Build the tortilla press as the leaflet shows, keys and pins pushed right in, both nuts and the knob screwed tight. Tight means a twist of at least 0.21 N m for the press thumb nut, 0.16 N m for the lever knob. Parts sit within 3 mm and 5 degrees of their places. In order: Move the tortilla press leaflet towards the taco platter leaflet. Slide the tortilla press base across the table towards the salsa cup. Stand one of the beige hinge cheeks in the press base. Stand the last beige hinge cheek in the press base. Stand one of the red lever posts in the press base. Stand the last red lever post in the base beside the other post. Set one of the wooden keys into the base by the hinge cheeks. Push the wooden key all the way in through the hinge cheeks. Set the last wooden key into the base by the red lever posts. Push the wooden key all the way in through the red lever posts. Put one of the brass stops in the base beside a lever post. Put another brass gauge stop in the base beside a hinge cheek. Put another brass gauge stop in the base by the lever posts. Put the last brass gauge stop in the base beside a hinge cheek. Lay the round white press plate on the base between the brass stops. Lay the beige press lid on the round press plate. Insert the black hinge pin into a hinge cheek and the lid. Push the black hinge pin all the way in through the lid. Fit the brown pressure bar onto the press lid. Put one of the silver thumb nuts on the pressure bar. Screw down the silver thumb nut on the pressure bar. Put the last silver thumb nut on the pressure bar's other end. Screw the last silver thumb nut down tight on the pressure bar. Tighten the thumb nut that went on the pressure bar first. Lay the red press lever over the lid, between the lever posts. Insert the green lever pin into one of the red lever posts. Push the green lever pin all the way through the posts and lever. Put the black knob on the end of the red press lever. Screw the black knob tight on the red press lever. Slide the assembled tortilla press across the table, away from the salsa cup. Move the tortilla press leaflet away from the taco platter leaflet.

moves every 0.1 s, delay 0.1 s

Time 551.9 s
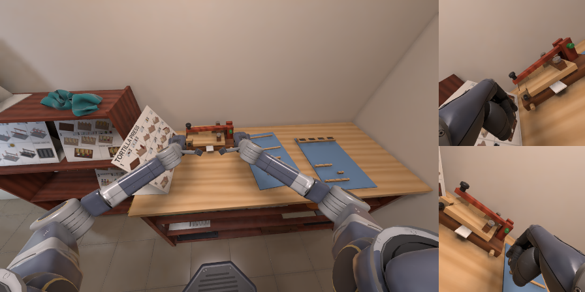C546 R523637383496593538491462592000t521544580i517548625m506544575r490540566l478538559e592608295 L457637376496593538510538408000t521456580i517452625m506456574r490460566l478461559e405603279

R500497495500500500500 B520500500
hold
R500495492
L500497496500500500500
hold
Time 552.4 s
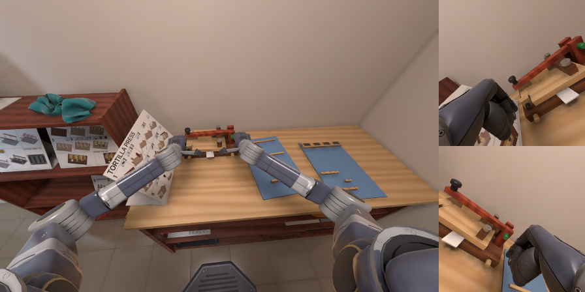C546 R523636382496593538491462592000t521544580i517548625m506544575r490540566l478538559e593608293 L457636375496592538510538408000t521456580i517452625m506456574r490460566l478461559e404603277

hold
hold
hold
hold
hold
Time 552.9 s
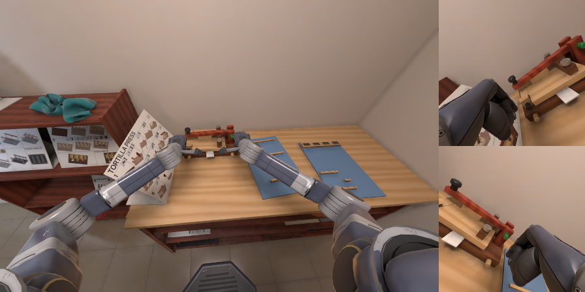C546 R523637382496593537491463592000t521544580i517548625m506544575r490540566l478538559e592608292 L457637376496593537510537408000t521456580i517452625m506456574r490460566l478461559e405603276

hold
R495508503500498500500 L499511505500501500500
R490518508501496500500 L499522511501502500500
R486524511501494500500 L499530514502503500500
R484527511501493500500 L499533515502504500500e509507502
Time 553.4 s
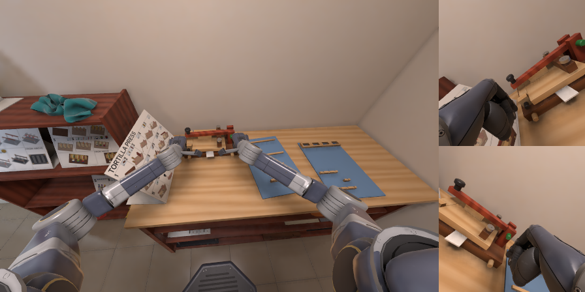C546 R520642385494592538487462591000t521544580i517548625m506544575r490540566l478538559e589609294 L457643379497592538508538408000t521456580i517452625m506456574r490460566l478461559e407606277

R483528511502493500500 L498533514502504500500e510506504
R483527511502493501500 L498531514502503500500
R486524511502494501500 L498523514501502500500
R489520511501495500500 L499513513501501500500
R493513511e489495510 L499505510
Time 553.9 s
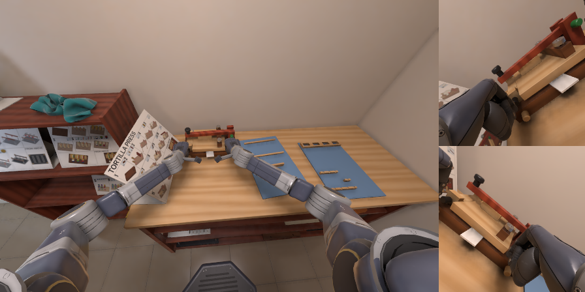C546 R511657391489592539476460588000t521544580i517548625m506544575r490540566l478538559e582611297 L456659388498592540503540408000t521456580i517452625m506456574r490460566l478461559e413608279

R497506510e491495509 L499501507
R499502507501500501500e493497506 L499499506
R500500506 L500499505i500501500
R500499505
R500499504i500498499
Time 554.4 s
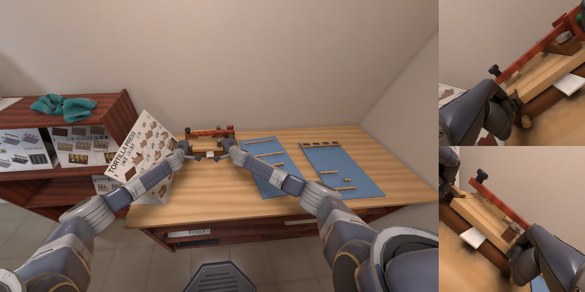C546 R509660396488591539475459588000t521544580i518548624m506544575r490540566l478538559e579609300 L455660392499591541503541409000t521456580i517453624m506456574r490460566l478461559e414608282

Li500499500
hold
Ri499503501
L500499499
Ri499504502 Li500498501
R500499501
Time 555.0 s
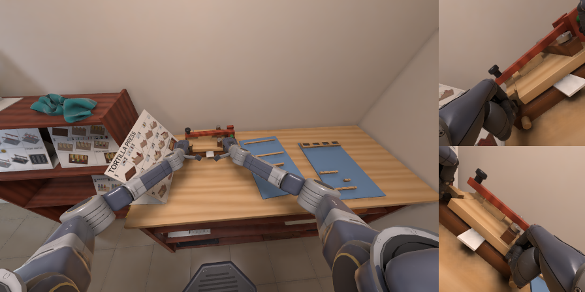C546 R509660397488591539475459588000t521544580i518544623m506544575r490540566l478538559e578609300 L455660392499591541503541409000t521456580i518454624m506456574r490460566l478461559e414607282

L500499500
R500499501i499506502
R500499501i499507502 L500499500i499498501
hold
hold
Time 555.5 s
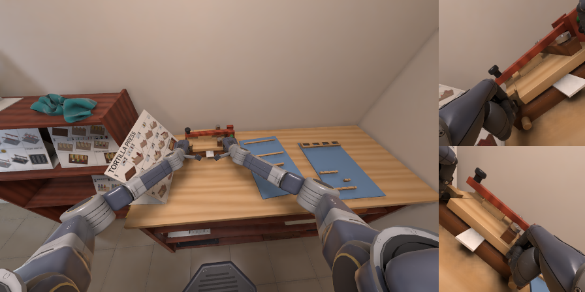C546 R509660398488591539475459588000t521544580i518546624m506544575r490540566l478538559e578608301 L455660392499591541503541409000t521456580i517454624m506456574r490460566l478461559e414607282

Ri499507502 Li499497501
hold
R500498498 L500499498i499496501
R505494492499500499500i498507502 L501498490500502500500i499496501
R511488486498500499500 L505498481500503500500i499496501
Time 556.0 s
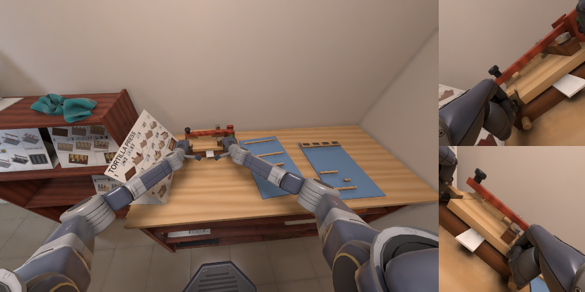C546 R510659397489592539474460588000t521544580i517550625m506544575r490540566l478538559e579608300 L455660391499591541502541409000t521456580i517453624m506456574r490460566l478461559e413608281

R518480494i500501500 L513499478500504500500i499498501
R522476508i501497499 L522500479501506500500i500498501e498504494
R521477516i501496499 L530503485501508500500i500499500
R516482518i500501500 L535507489501509499500i500501500
R508489518i500501500 L537507491501508499500
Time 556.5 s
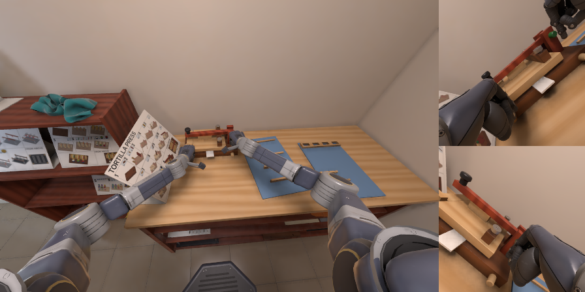C546 R520648401489592538474461588000t521544580i518547624m506544575r490540566l478538559e587600303 L469661382504591542491542410000t521456580i517453624m506456574r490460566l478461559e413611277

R501495516 L536506491502508500500
R499498512 L529505495502507500500e513502508
R499498508 L521504501501504500500
R500499505i499502501 L513503507
R499499503 L508502509
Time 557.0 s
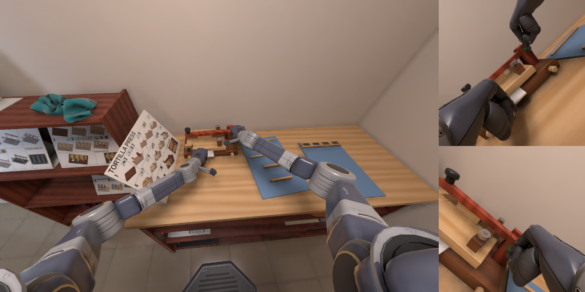C546 R520647408489592537474461588000t521544580i518546624m506544575r490540566l478538559e584596307 L483664382508590543482544412000t521456580i517452624m506456574r490460566l478461559e421613281

L503500508
R500499500 L499500505
R500499499 L498499504
L498499503
hold
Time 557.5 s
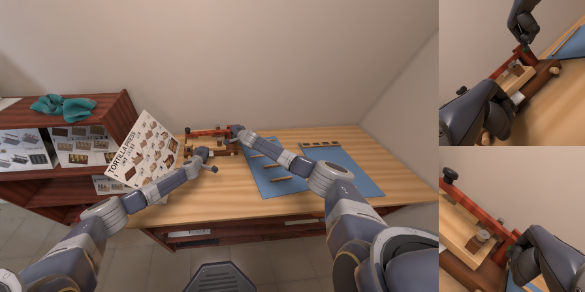C546 R520647409489592538474461588000t521544580i517547624m506544575r490540566l478538559e583595307 L483664386508590543482544412000t521456580i517453624m506456574r490460566l478461559e422612283

hold
L499499499
hold
R500499497 L500498498
R501497489e506500497 L500495491
R502494479e513503492 L499491485
R502490470500503500500e515509487 L494485484499498500500
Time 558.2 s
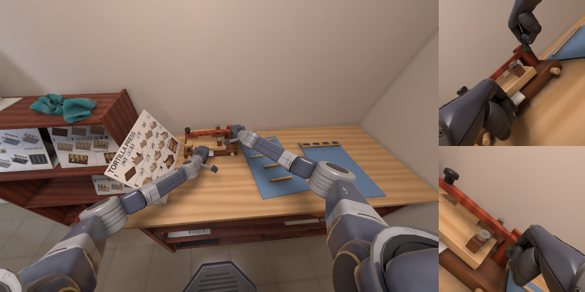C546 R520646406489592538474461588000t521544580i517548624m506544575r490540566l478538559e587596305 L483663383508590543482544412000t521456580i517452624m506456574r490460566l478461559e420612281

R502487466499506500500 L486480487499495500500
R502483463499508500500 L477475492498492500500
R502482462499509499500 L472473494497490500500e482489498
R502485468499507499500 L469471495498490500500e482488498
R501489477499505500500 L469471495498490500500e484489498
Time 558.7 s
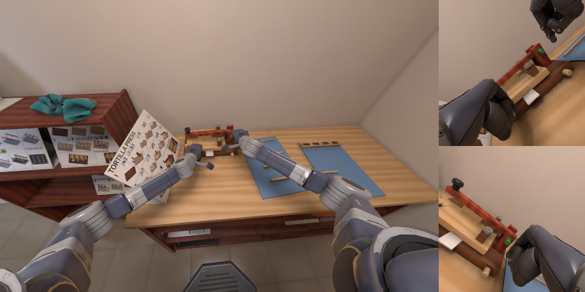C546 R522639389493592538484461591000t521544580i517548624m506544575r490540566l478538559e593602297 L474652379504591541493541409000t521456580i517452624m506456574r490460566l478461559e413610279

R500494488499503500500 L471471495497490500500e487489499
R500498496 L473474495497490500500e489490499
L479479496498492500500e492491500
L485485498499495501500
L493492498
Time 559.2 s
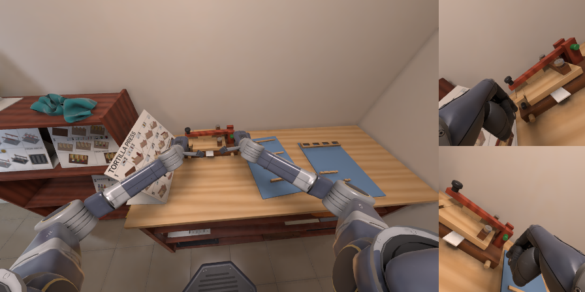C546 R523636383495593537489462592000t521544580i517548624m506544575r490540566l478538559e594604295 L458638376497593537510538408000t521456580i517452624m506456574r490460566l478461559e405604277

L498498498500499500500
L500500499
hold
hold
hold
L505502509
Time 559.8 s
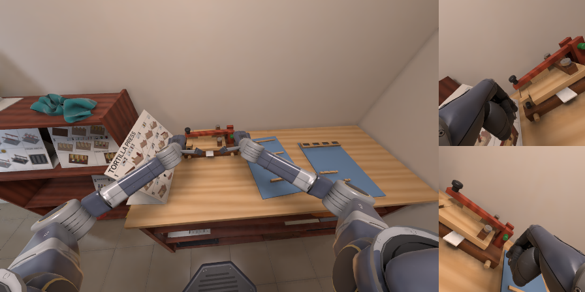C546 R523636383495593537489462592000t521544580i517548624m506544575r490540566l478538559e594603295 L457637376496593537511537408000t521456580i517452624m506456574r490460566l478461559e405604277

L510506521501500500500
L515509531502500500500
L517510536502501501500e526492527
L518510538503501501500e529490528
L517510537503500500500e533491526
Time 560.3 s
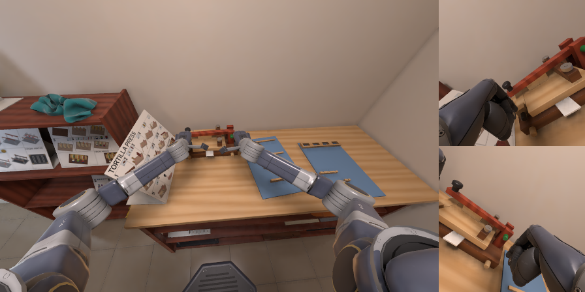C546 R523636383496593537489463592000t521544580i517548624m506544575r490540566l478538559e594604295 L463641391495592539510539408000t521456580i517452624m506456574r490460566l478461559e417601289

L516509535503500500500
L513507531
L507504525502500500500
L502502519
L499500514
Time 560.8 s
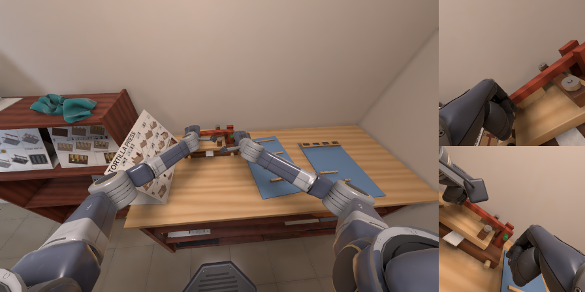C546 R523636383495593537489462592000t521544580i517548624m506544575r490540566l478538559e594603295 L469646408495591541510542410000t521456580i517452624m506456574r490460566l478461559e432597298

L499500509
L499499505
L499499503
hold
L499498498
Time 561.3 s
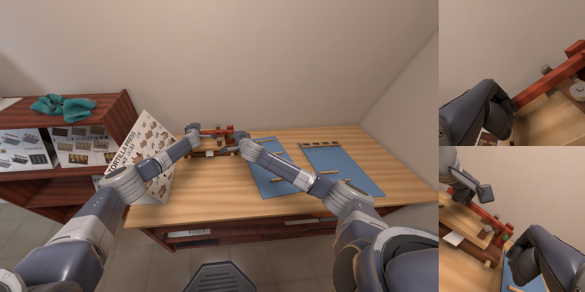C546 R523636383495593537489462592000t521544580i517548624m506544575r490540566l478538559e594604295 L469646413495591542510542410000t521456580i517453624m506456574r490460566l478461559e435595300

L500496491
L500496483
L499494476e479506491
L496492471499500500500e475506489
L490491466e471507484
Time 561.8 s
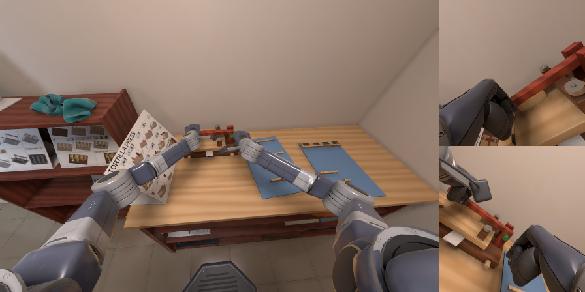C546 R523636383495593537489463592000t521544580i517548624m506544575r490540566l478538559e594603295 L469644407495591542510543410000t521456580i517452624m506456574r490460566l478461559e429598297

L485491463498500500500
L483491462497500500500
L483490463
L484490464498500500500e475505479
L485492466497499500500e478503480
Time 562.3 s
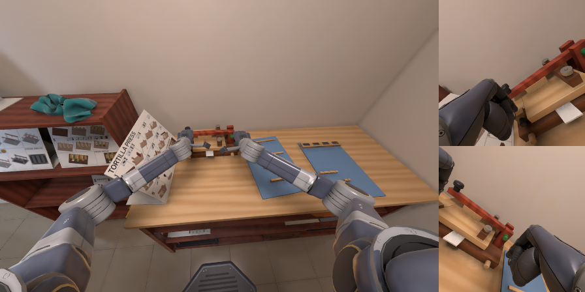C546 R523636383495593537488462592000t521544580i517548624m506544575r490540566l478538559e594604295 L462639386495592540510540409000t521456580i517452624m506456574r490460566l478461559e410603283

L488494473e484502484
L492495482
L496498491499500500500
hold
hold
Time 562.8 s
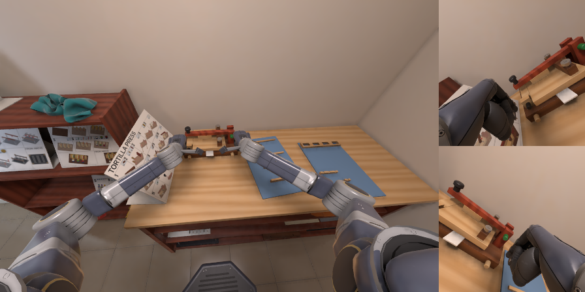C546 R523636383495593537488462592000t521544580i517548624m506544575r490540566l478538559e594603296 L457636376495593537511538408000t521456580i517452624m506456574r490460566l478461559e405604277

L500499499
Li500499500
R500499498 L500499498t499500508i499491502m500500504
Lt498508529i500472505m499495522
Lt495532543i502456503m498472544l501500500
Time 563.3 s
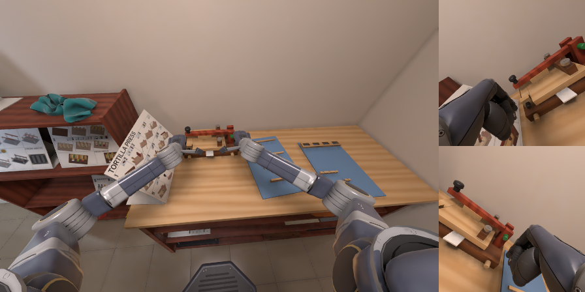C546 R523636383495593537489462592000t521544580i517548624m506544575r490540566l478538559e594603295 L457636376495593537511538408000t521456585i517447626m506457577r490460566l478461559e405604277

Lt495551533i506456498m498449543
Lt497545514i506473496m498449526
Lt499528500i505484496m503464507
Lm502482501
Lm502492500
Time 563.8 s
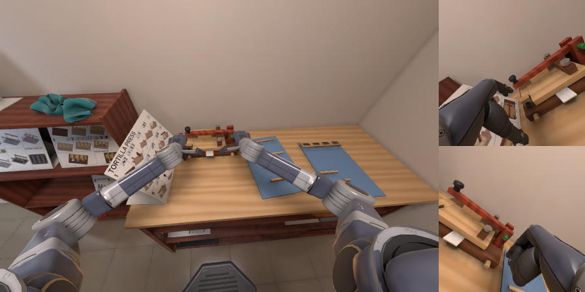C546 R523636383495593537489462592000t521544580i517548624m506544575r490540566l478538559e594603295 L457636376495593537511538408096t516511623i523399626m506396625r490460566l478461559e405604277

hold
R501499498 L500497499499500500500t499493501i500502500m500504500
R507497491499500500500 L499488499496499499500t499484501i500510500m500512500
R515495483 L497476499492498498500
R523493476498499499500e522496482 L496463498488497498500t500489500i500506499m500511500e497469522
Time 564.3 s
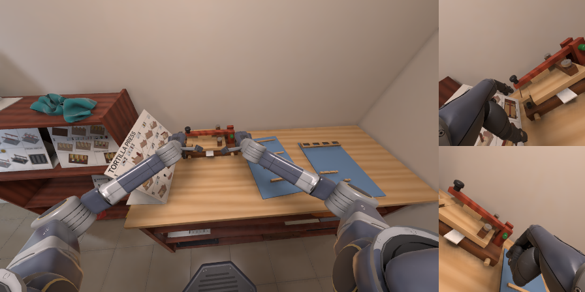C546 R526635380495593536488463592000t521544580i517548624m506544575r490540566l478538559e598604292 L457631375496595531513531406077t515498625i523407626m506404626r490460566l478461559e405600280

R528492471497499499500e527493478 L496453498484497498500t500488500i500508499m500512500e500460527
R530491469497499500500e527493473 L495447498481497498500t500486500i500510500m500512500e505457528
R530491468497499500500e527492470 L494446498480496497500t500487500i500511500m500512500e510456527
R530491467496499499500 L488449498479496496500t500490500i500511500m500512500e512457524
R530491467496498499500 L482454498479494496500t500491500i500511500m500512500e513458520
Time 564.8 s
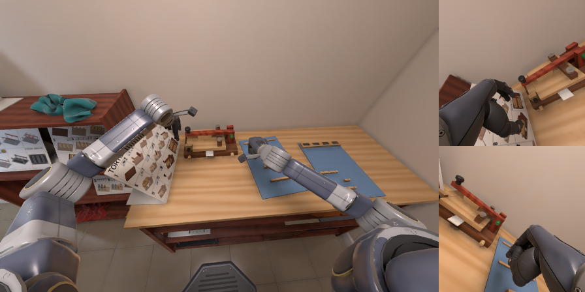C546 R542631364496595532486468594000t521544580i517548624m506544575r490540566l478538559e612600277 L452605374501600497521497402044t515481625i523421626m506422626r490460566l478461559e407578293

R530491468497498500500 L478467498485488496500t500491500i500512500m500513500
R530491468497499500500 L476480498493481497500t500501500i500503500m500502500
R530491467496499499500 L473491498497476498500t501491498i500506499m500506498r500500499l501500499
R530491467496499499500 L470496498499475499500t500498500i500505500m500504500r499500500l501500500
R530491468497499500500e516471457 L467500498499475499500t501491498i500506499m500505499r500500499
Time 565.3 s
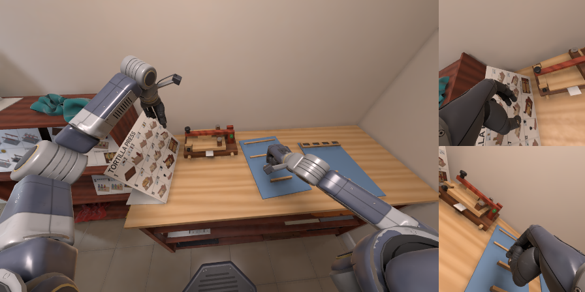C546 R557627348496596527484473595000t521544580i517548624m506544575r490540566l478538559e622594260 L441594373511598484549480415025t515472624i523432625m506433625r490460566l479461559e409569297

R530491468497498500500e512466457 L465503499499475499500t502479493i499512497m500511496r500500497l500499498
R529491469496498499500 L464504499499475499500t500497499i500502499m500502499r501500500l500499500
R527492471 L464505498499475499500t501491498i499505499m500505499r500500499l500500499
R521493477498500500500 L464505498499475499500t499513504i501495502m500494503r500500502l500500501e498496500
R514495484498499500500 L464505499499475499500e499495500
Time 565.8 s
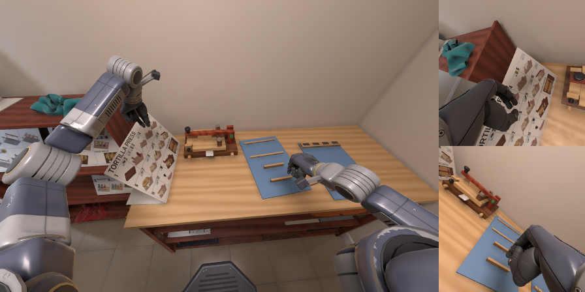C546 R574622332496598521482478596000t521544580i517548624m506544575r490540566l478538559e628575232 L420597372521597490584477451005t516461622i523440624m506440624r490460565l479461558e406568295

R507497492 L465504499499475499500l500500501e501495501
L466504499499476499500e502496501
L467504499499477500500e504495503
L469504498499478500500e505494504
L477503498499483499500
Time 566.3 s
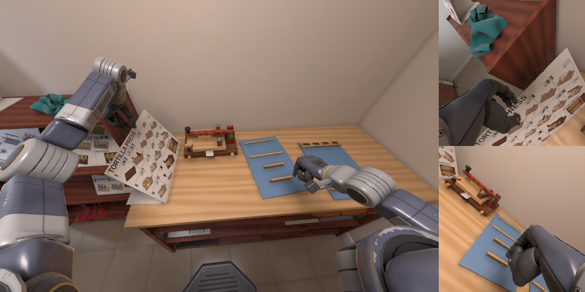C546 R576622330496598520481479596000t521544580i517548624m506544575r490540566l478538559e628572229 L402599372525597499596475494020t515471624i524436625m506435625r490460566l478461559e407565296

L484501498500489499500
L492500498500494500500
hold
hold
hold
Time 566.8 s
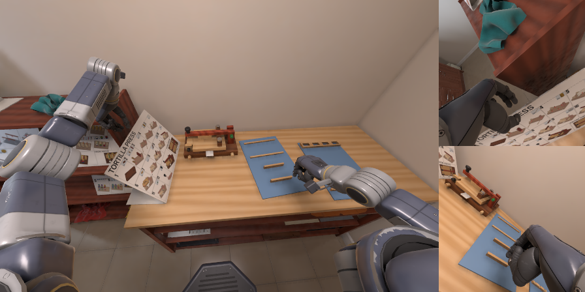C546 R576622330496598520481479596000t521544580i517548624m506544575r490540566l478538559e628572229 L398600372526596501596474505020t515471624i524436625m506435625r490460566l478461559e408564296

hold
Le500497500
Le497490499
Re500500503 Le496485497
Le497483497
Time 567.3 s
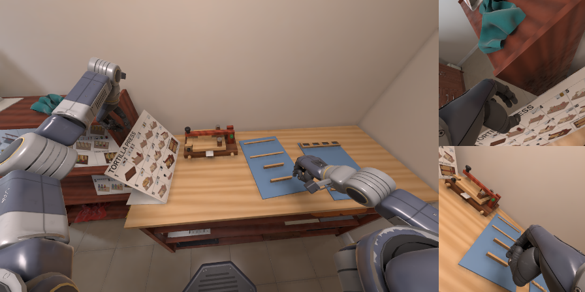C546 R576622330496598520481479596000t521544580i517548624m506544575r490540566l478538559e628572229 L398600372526597501596474504020t515471624i524436625m506435625r490460566l478461559e406561295

Le498483497
Le499483497
Le501483499
Le502484499
Le502487498
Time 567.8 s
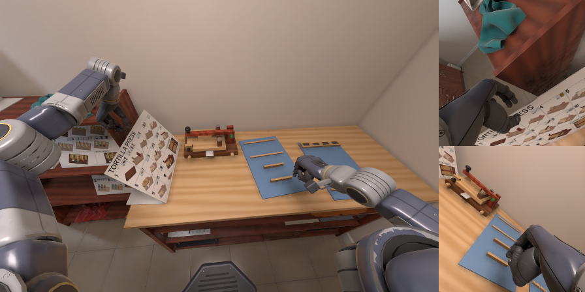C546 R576622330496598520481479596000t521544580i517548624m506544575r490540566l478538559e628572229 L398600372526597501596474505020t515471624i524436625m506435625r490460566l478461559e406551294

hold
hold
hold
L502510499
L504521498
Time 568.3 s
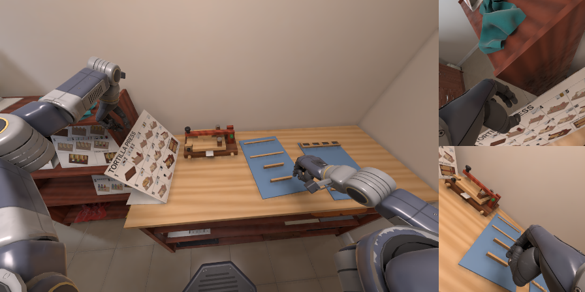C546 R576622330496598520481479596000t521544580i517548624m506544575r490540566l478538559e628572229 L398601372526597501596474505020t515471624i524436625m506435625r490460566l478461559e405550294

L505525498
L504522499
L504519499
L505517498e501506501
L503510498
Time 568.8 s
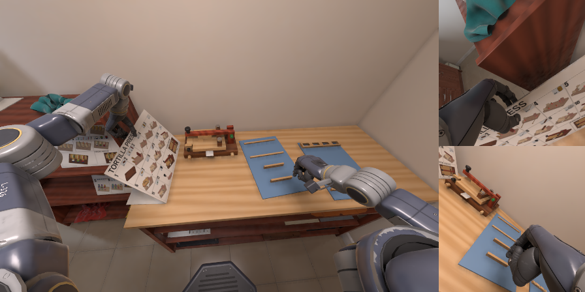C546 R576621330496598520481479596000t521544580i517548624m506544575r490540566l478538559e628571229 L401613372526597501596474505020t515471624i524436625m506435625r490460566l478461559e405556294

hold
hold
Lt500495500i500505500m500505500
hold
Li500505500m500505500
Lt500496500i500506500m500505500
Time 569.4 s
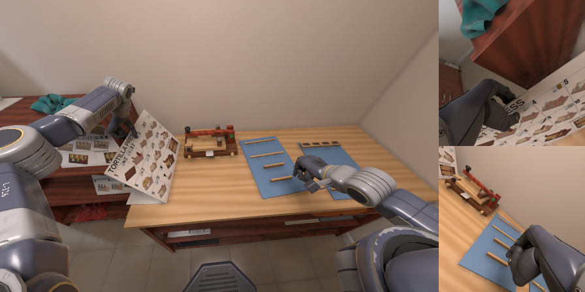C546 R576621330496598520481479596000t521544580i517548624m506544575r490540566l478538559e628571229 L401614372526597501596474505011t515466624i524441625m506440625r490460566l478461559e405556294

Li500505500m500505500
Lt500496500i500506500m500505500
Lt500496500i500506500m500505500
Lt500496500i499501499m500505499
Lt500499500i499501499m500501499
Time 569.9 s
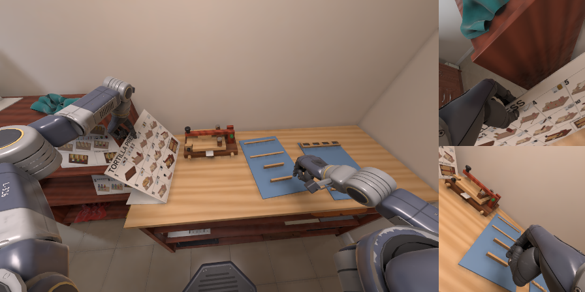C546 R576621330496598520481479596000t521544580i517548624m506544575r490540566l478538559e628571229 L401614372526597501596474505001t515462625i524447626m506447626r490460566l478461559e405556294

Lt501488496i498508497m500505497r500500499l501500499
Lt502476489i497515494m499511493r500500497l501500497
Lt504469484i495519492m499516491
Lr500500497
L504497499r500500497l500500498
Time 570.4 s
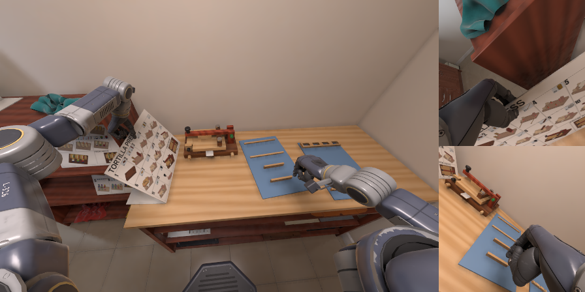C546 R576621330496598520481479596000t521544580i517548624m506544575r490540566l478538559e628571229 L401614372526596501596474505000t516460624i525448626m505448625r490460563l479461556e405556294

L511494499l500500498
L516491499r500500497l501499498
L518491499r500500497l501499498
L519491499500501500500
L521490499r500499498l500500498
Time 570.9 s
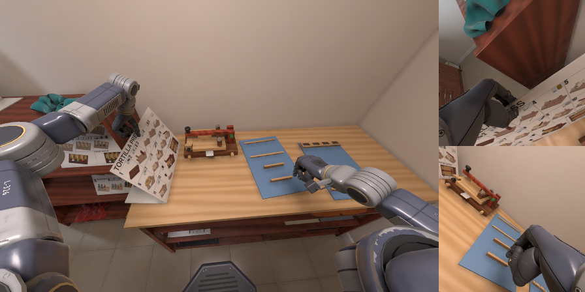C546 R576621330496598520481479596000t521544580i517548624m506544575r490540566l478538559e628571229 L409610372526597501596474504000t515460624i525449626m504448625r490460559l479460553e407554295

L519487498
L514481496
L508475494t504469484r499499499l500499499e503486500
L503472493e501484497
L500474493e501486498
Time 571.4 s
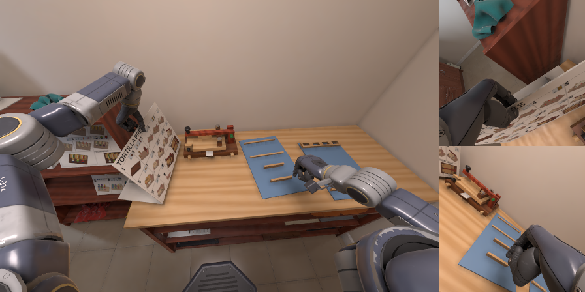C546 R576621330496598520481479596000t521544580i517548624m506544575r490540566l478538559e628571229 L416600371526597501597474504000t515461624i525449626m504448625r490459557l479459551e408549295

L499479494r500499499l500499499
L500486495
hold
hold
hold
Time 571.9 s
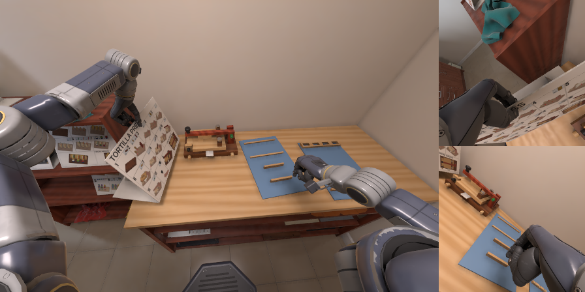C546 R576622330496598520481479596000t521544580i517548624m506544575r490540566l478538559e628571229 L416594369526597501596474504000t515461624i525449626m504448625r490458556l478458551e408546294

hold
L499496490
L500494480500501500500
L499492470500502500500
L499492464500502500500
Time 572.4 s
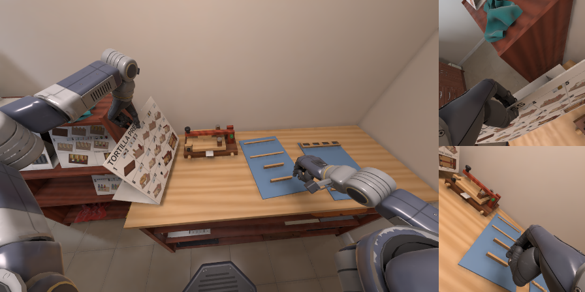C546 R576622329496598520481480596000t521544580i517548624m506544575r490540566l478538559e628571229 L417593362526597501597474502000t515461624i525449626m504448625r490458556l478458551e402545289

L500491460500502500500
L502491458500502499500e477508478
L505491458499503499500e479515480
L508492460499504500500e484512483
L512495467500507500500i494517491r500499499e489507487
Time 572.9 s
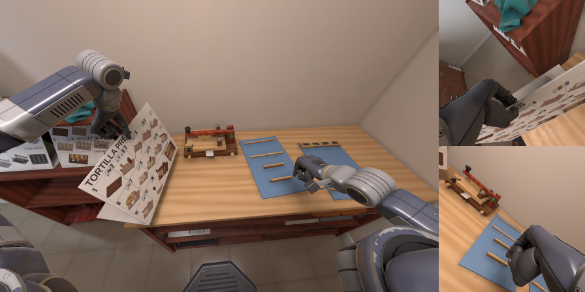C546 R576622330496598520481479596000t521544580i517548624m506544575r490540566l478538559e628571229 L419589343526597500597474498000t515461624i525449626m504448625r490458556l478458551e392547279

L516497475499510499500e493503491
L517499482499513499500e497499495
L518500486499515500500e498502498
L519500489500515500500e500503501
L521501490500516499500e501502502
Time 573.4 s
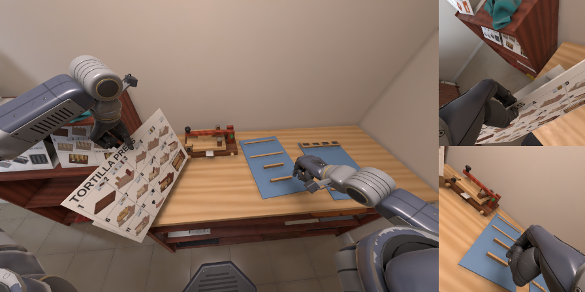C546 R576622330496598520481479596000t521544580i517548624m506544575r490540566l478538559e628572229 L429589331525597493593475474000t515461624i524449625m504448625r490457555l478458550e388550274

L522502491499516499500e503500504
L523502492500515500500e504500506
L524503493500515500500e505496506
L524503494500516499500e505497506
L524503495500516499500e506500508
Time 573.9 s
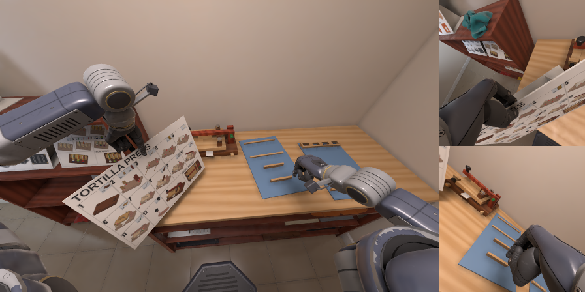C546 R576622330496598520481479596000t521544580i517548624m506544575r490540566l478538559e628571229 L441591328522597486581474448000t515461624i524449625m504448625r490457555l478458550e390549276

L523503497500515500500e507501510
L523503498500515500500e508495509
L524503499500515499500t504468483m501513493e508493508
L524502501500515499500e510492509
L523503502500516500500e510495510
